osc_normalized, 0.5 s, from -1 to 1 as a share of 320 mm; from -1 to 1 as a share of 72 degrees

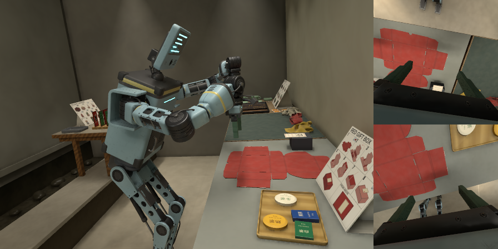R 540 -190 238, 1 1 -100, -1 -100 -1, 109. L 495 199 324, 1 0 -100, 0 100 0, 110. Base. Camera 682 -1320 546, -31 93 -22, 95 29 -11

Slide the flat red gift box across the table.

[-0.324, 0.186, -0.302, 0.227, -0.084, -0.156, 0.20, 0.002, -0.201, -0.445, 0.003, -0.090, 0.007, -0.45, 0.000, 0.000, 0.000]
